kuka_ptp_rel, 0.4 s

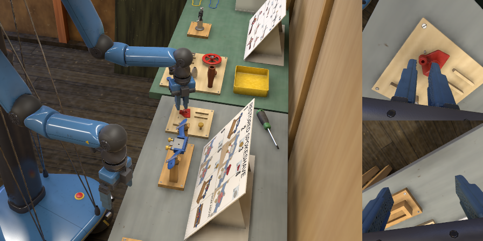R joints -1 31 74 0 -105 1, 614 -209 131, 0 0 -100, 0 100 0, 94. L joints 16 16 83 0 -98 -60, 525 342 55, 2 1 -100, 69 72 2, 21. Torso joints 791. Base. Camera 1166 -887 1157, -35 68 -65, 87 49 4

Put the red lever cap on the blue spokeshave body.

R: PTP_REL {A1 -0.08, A2 0.15, A3 -0.31, A4 -0.04, A5 0.12, A6 0.07}
L: PTP_REL {A1 0.57, A2 0.90, A3 -1.41, A4 0.32, A5 -0.52, A6 1.49}
